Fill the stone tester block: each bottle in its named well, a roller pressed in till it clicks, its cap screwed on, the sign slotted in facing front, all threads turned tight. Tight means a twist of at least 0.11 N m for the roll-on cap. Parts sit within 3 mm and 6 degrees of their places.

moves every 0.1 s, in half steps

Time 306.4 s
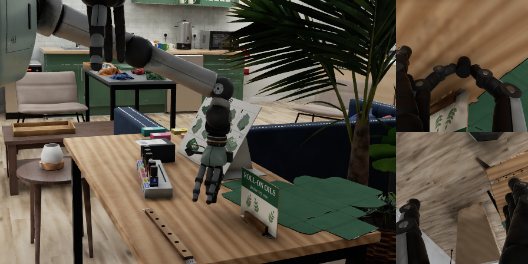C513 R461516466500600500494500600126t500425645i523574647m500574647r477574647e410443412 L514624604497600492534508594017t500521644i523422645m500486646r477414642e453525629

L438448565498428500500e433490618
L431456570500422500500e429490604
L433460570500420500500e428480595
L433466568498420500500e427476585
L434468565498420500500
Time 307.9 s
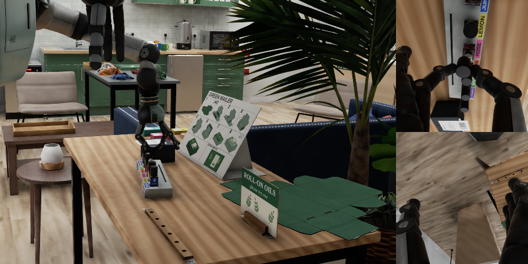C513 R461516466500600500494500600126t500425645i523574647m500574647r477574647e410443412 L464606658508600501402509481017t500521644i523422645m500486646r477414642e394508680

L489512512500486500500
L494506503
hold
hold
hold
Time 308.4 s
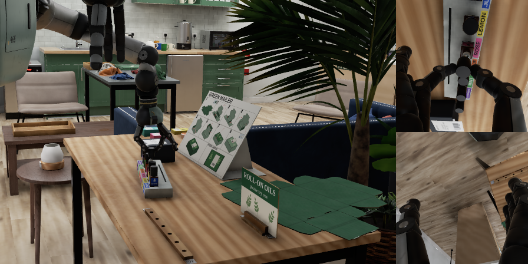C513 R461516466500600500494500600126t500425645i523574647m500574647r477574647e410443412 L463608658508600502403508477017t500521644i523422645m500486646r477414642e393508681

hold
L500498498
L501498496
L501498496
hold
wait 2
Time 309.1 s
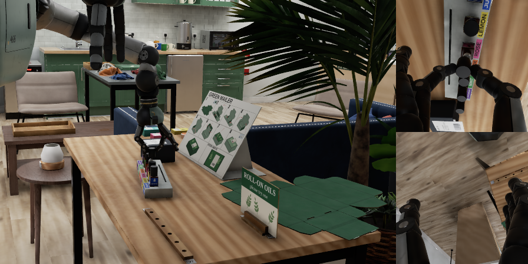C513 R461516466500600500494500600126t500425645i523574647m500574647r477574647e410443412 L464608658508600502403508478017t500521644i523422645m500486646r477414642e394508681

L497502496502500502500
L495506495503500504500
L495506493503500504500
L495508495
L497508496
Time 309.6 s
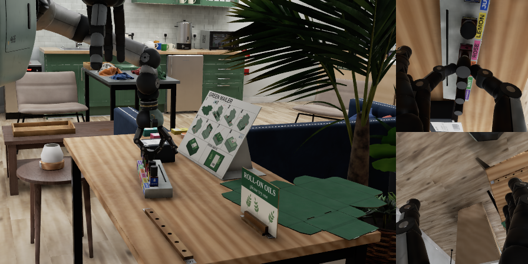C513 R461516466500600500494500600126t500425645i523574647m500574647r477574647e410443412 L463610657506600503403507478017t500521644i523422645m500486646r477414642e396510680

L498508500
L498508500
L498508498
L498508498
L498508498
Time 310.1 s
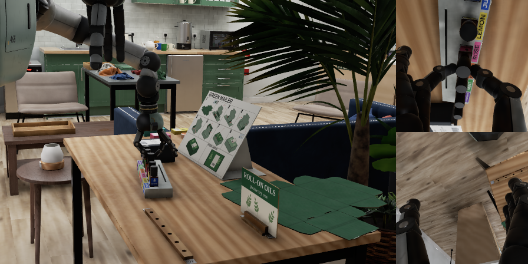C513 R461516466500600500494500600126t500425645i523574647m500574647r477574647e410443412 L463613657506600503403507478017t500521644i523422645m500486646r477414642e396511680

L498508498
L498510500
L498508500
hold
L498500498
hold
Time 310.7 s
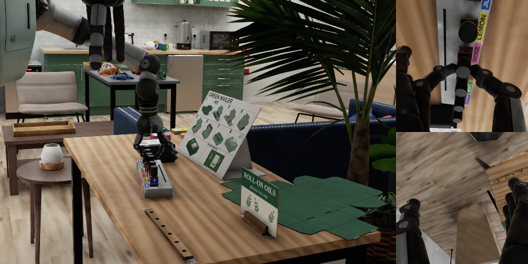C513 R461516466500600500494500600126t500425645i523574647m500574647r477574647e410443412 L463615657506600503403507478017t500521644i523422645m500486646r477414642e396512679

hold
L494500501500516498500
L490498501497536496500
L492500501498568498500
L494500501500598500500e500488502
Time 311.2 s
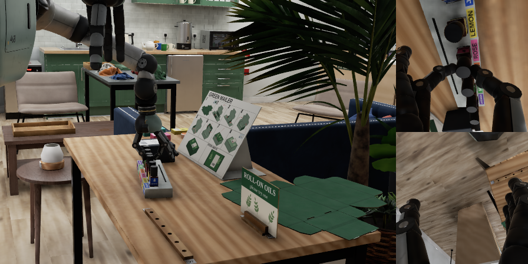C513 R461516466500600500494500600126t500425645i523574647m500574647r477574647e410443412 L462615657508600499402508516017t500520644i523422645m500485646r477414642e394510680

L496500501500610500500
L498502502500612500500
L498502502500614502500
L498500500500614502500
L500500500500614500500
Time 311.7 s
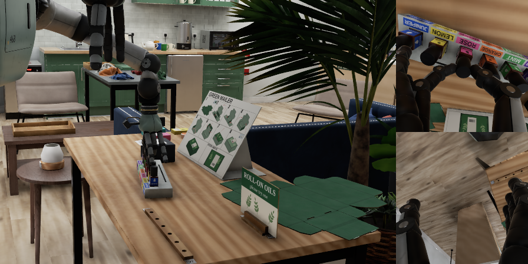C513 R461516466500600500494500600126t500425645i523574647m500574647r477574647e410443412 L462615657503600492467508594017t500521644i523422645m500486646r477414642e396509680

L500502500502614500500
L500500500502612500500
L500500500500612502500
L500502500500612502500e531502492
L502502498502612500500
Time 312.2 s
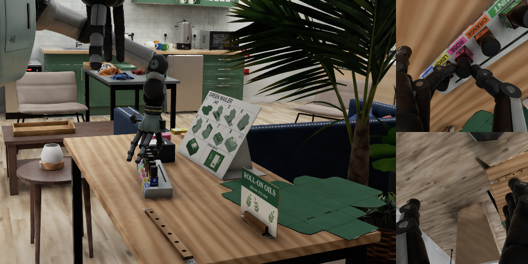C513 R461516466500600500494500600126t500425645i523574647m500574647r477574647e410443412 L462615657495600493567508574017t500520644i523422645m500486646r477413642e402511678

L502500498502612500500
L500500498500614500500t500483493i500501500m500524489
L500502498500612500500
L499502496502612500500
L499500496502612500500
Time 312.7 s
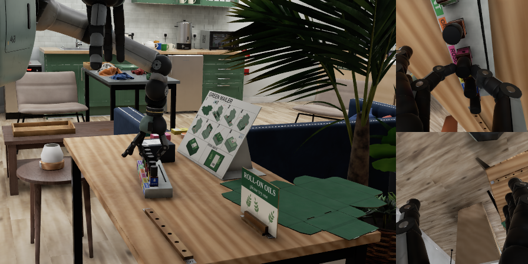C513 R461516466500600500494500600126t500425645i523574647m500574647r477574647e410443412 L462615657492600501599508486017t500520644i523423645m500485646r477413642e406511677

L497500496500612500500
L497500496500612500500
L497500496500614500500e500490502
L497500496500614500500
L497500496500606500500
